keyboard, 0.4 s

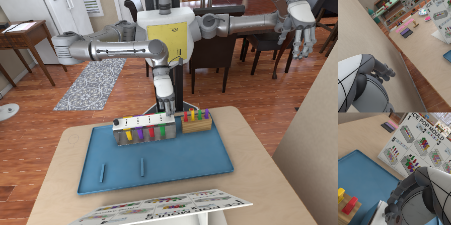R -31 521 576, -1 100 1, 13 1 -99, 12, tips 16 37 133, 25 66 135, 6 65 134, -11 46 60. L 422 318 664, 0 100 0, -12 0 99, 104, tips 9 10 133, 25 -112 135, 7 -113 135, -11 -113 131. Base. Camera 1403, -4 68 73, 100 6 0

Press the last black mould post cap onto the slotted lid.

R> d1 f2 x12
